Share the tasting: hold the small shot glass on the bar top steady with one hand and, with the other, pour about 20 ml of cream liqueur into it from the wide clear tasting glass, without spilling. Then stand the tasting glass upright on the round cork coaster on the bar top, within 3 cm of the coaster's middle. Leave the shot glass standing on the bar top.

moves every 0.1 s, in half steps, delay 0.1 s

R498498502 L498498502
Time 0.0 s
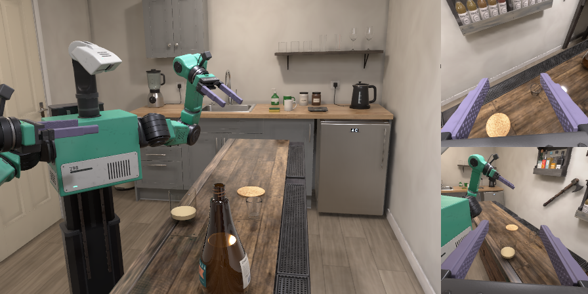C514 R424539460568507573573503432080e342585448 L509542554567550445437498422080e464577617

hold
L498498500502502498500
L497498496504502497500
L495496491509504495500
L494494485513506496500e508478503
L492492481515508494500e503470504
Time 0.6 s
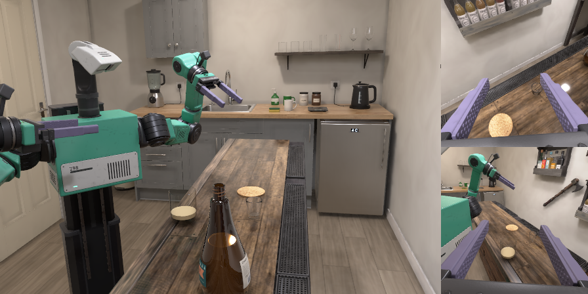C514 R424539460568507573573503432080e342585448 L508542552567551446435503424080e465576616

L491494477519510492500e508466503
L490494470522512489500e514462498
L488496466524516489500e519460494
L485498460526520489500e523460493
L484502454528522489500e526456487
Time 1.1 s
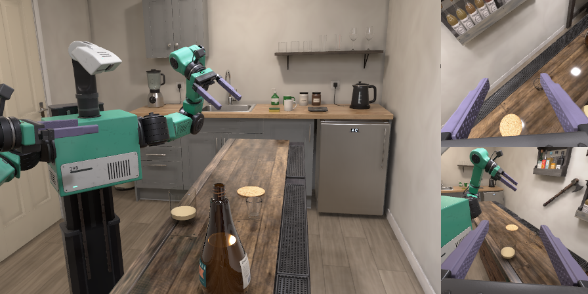C514 R424539460568507573573503432080e342585448 L505541543564557449427525436080e469564616

L480506449528524489500e528456484
R498500502 L479510445530528490500e531456480
L475514442530532490500e533460476
L472520440527536491500e538468469
L468526439527538495500e541472465
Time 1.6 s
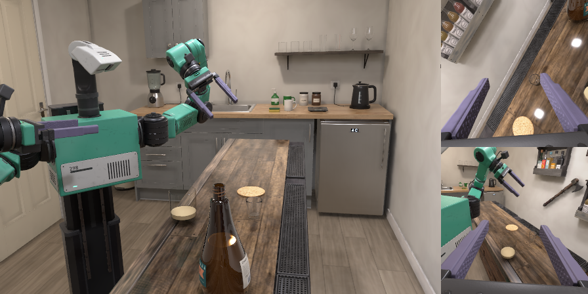C514 R424539460568507573573503432080e342585448 L500544527556566450417546468080e478553610

L463532441527540497500e543478461
L461538443524542499500e544486457
L459540446520542503500e546498454
L456542452517542506500e544508457
L455544458515542508500e542518455
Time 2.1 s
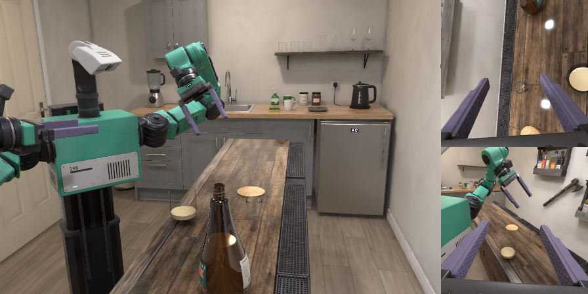C514 R424539460568507573573503432080e342585448 L490555512536577448413548511080e490549599

L456546464513542512500e538528457
L457544470510540515500e533538460
L459542476506536517500e529544465
L464540483504532519500e524552471
Re502502500 L467538490501530520500e513556479
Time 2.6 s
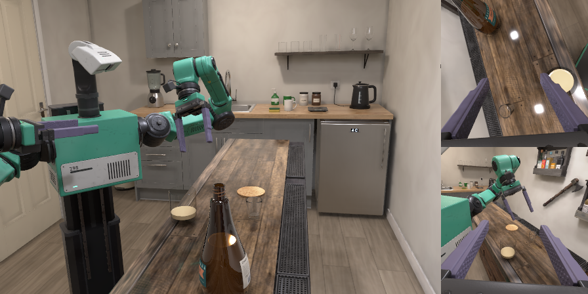C514 R424539460568507573573503432080e342585448 L479567504507584447417534545080e498560589

L472536494499524522500e503558492
L480536499499520522500e498558500
L485534506499516522500e491554505
L489532509497512520500e484548514
L494532511497506520500e479546519
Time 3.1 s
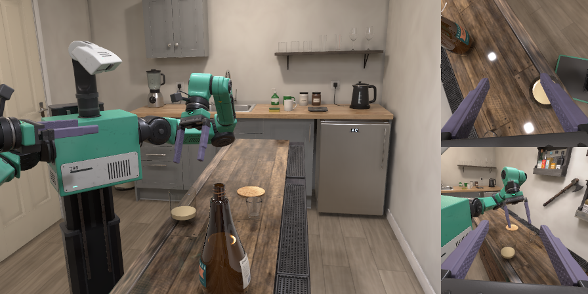C514 R424539460568507573573503432080e342585448 L474576504480582446421519559080e497575589

L498530516498504518500e475542521
L504528519498500516500e470536526
L505528521500498514500e470528528
L507528523500496512500e468522530
L509526523501496510500e468516530
